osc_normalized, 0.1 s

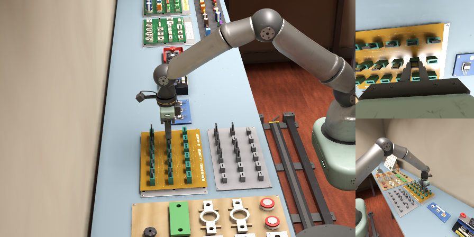R 643 -34 861, 0 0 -100, 1 -100 0, 19. Base. Camera 632 1659 1984, -1 -85 -53, -100 4 -4

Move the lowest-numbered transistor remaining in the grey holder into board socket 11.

[-0.001, 0.000, -0.003, 0.000, 0.000, 0.000, 0.39, 0.000, 0.000, 0.000]
